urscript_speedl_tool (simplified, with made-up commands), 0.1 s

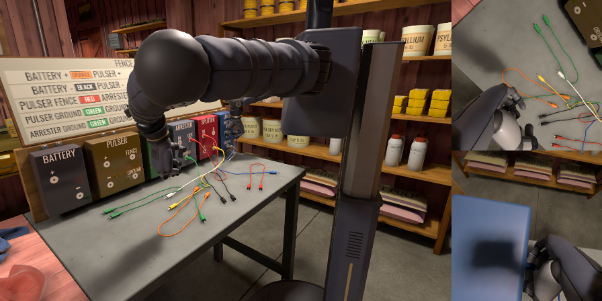R 10 372 1337, -56 83 2, 73 48 48, 0, tips 12 36 105, 18 57 108, 7 45 63, -10 43 56, -22 42 51. L -142 277 723, 53 48 69, 41 -87 29, 17, tips 17 -25 107, 17 -69 108, 7 -44 75, -10 -41 66, -21 -39 59. Base. Camera 471, -1 31 95, 100 2 0

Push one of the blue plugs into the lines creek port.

right: speedl(in_tool([0.000, 0.000, 0.000, 0.00, 0.00, 0.00]), a=5)
right: rq_move(255)
right: set_thumb([0.000, 0.000, 0.000])
right: set_index([0.000, 0.000, 0.000])
right: set_middle([0.000, 0.000, 0.000])
right: set_ring([0.000, 0.000, 0.000])
right: set_little([0.000, 0.000, 0.000])
left: speedl(in_tool([0.000, 0.000, 0.000, 0.00, 0.00, 0.00]), a=5)
left: rq_move(211)
left: set_thumb([0.000, 0.000, 0.000])
left: set_index([0.000, 0.000, 0.000])
left: set_middle([0.000, 0.000, 0.000])
left: set_ring([0.000, 0.000, 0.000])
left: set_little([0.000, 0.000, 0.000])
set_base([0.000, 0.000, 0.00])
